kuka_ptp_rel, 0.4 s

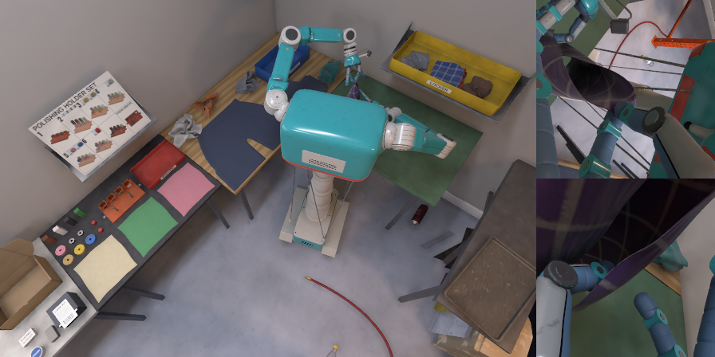R joints 28 50 -57 112 61 -14 80, 428 -82 995, 43 84 -34, 89 -46 -1, 26, tips 0 -20 123, 92 0 112, 0 19 123, -93 0 112. L joints 104 33 -92 79 -28 72 -54, 387 -28 1200, -50 -44 -75, -12 -82 56, 0, tips 0 -2 122, 83 0 119, 0 -8 128, -85 0 117. Torso joints 578. Base. Camera -792 -85 2350, 40 22 -89, 35 -93 -8

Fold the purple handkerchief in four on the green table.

R: PTP_REL {A1 4.41, A2 2.26, A3 -7.58, A4 -2.38, A5 5.81, A6 6.54, A7 -3.95}
R: GRIP(26.4)
L: PTP_REL {A1 0.01, A2 0.02, A3 0.00, A4 0.06, A5 0.00, A6 -0.03, A7 0.02}
